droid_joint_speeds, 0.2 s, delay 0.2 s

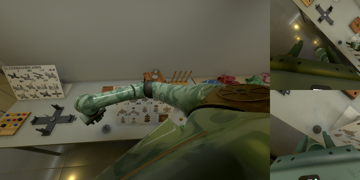R joints 56 14 -76 101 83 -116 106, 403 0 182, 20 4 -98, 20 -98 0, 50. L joints 111 90 -73 130 142 -125 83, 335 394 501, 37 0 -93, -1 -100 -1, 78. Torso joints 457. Base. Head -36 49. Camera 95 -46 691, 53 -39 -75, -59 -80 0

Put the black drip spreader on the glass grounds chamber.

[-0.22, -0.07, -0.09, -0.40, -0.46, 0.51, -0.36, 0.54, 0.00, 0.00, 0.00, 0.00, 0.00, 0.00, 0.00, 0.29, 0.000, 0.000, 0.000, 0.00, 0.00, 0.00]
